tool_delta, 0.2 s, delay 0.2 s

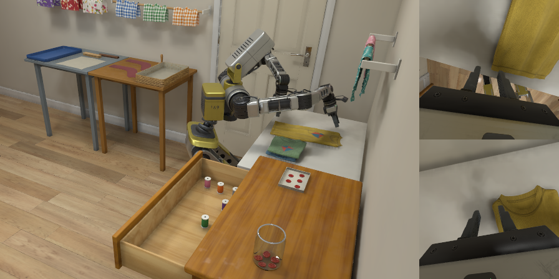R 770 817 1830, 44 89 -15, -34 1 -94, 41. L 454 819 1944, 1 100 0, -32 0 -95, 38. Base. Camera 1644, 2 46 89, 100 -5 0

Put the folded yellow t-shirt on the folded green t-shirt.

R510520463499494508506 L509504463500500491509 B500500500
